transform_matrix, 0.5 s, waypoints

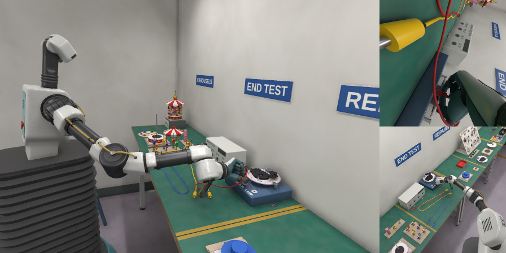R 593 -707 863, 73 -60 -34, 64 77 2, 0, tips 16 36 105, 18 57 108, 7 45 63, -10 43 57, -22 41 52. Base. Camera -118 -1174 1281, 63 74 -25, 77 -64 3
matrix: -0.252 0.639 0.727 0.593 0.231 0.769 -0.596 -0.707 -0.940 0.018 -0.342 0.863; gripper: 0.000; thumb: 0.016 0.036 0.105; index: 0.018 0.057 0.108; middle: 0.007 0.045 0.063; ring: -0.010 0.043 0.057; little: -0.022 0.041 0.052
base: 0.000 0.000 0.000

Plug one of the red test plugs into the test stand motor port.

matrix: -0.257 0.639 0.725 0.589 0.233 0.769 -0.595 -0.710 -0.938 0.016 -0.347 0.846; thumb: 0.022 0.064 0.085; index: 0.024 0.031 0.087; ring: -0.010 0.043 0.056; little: -0.022 0.042 0.051
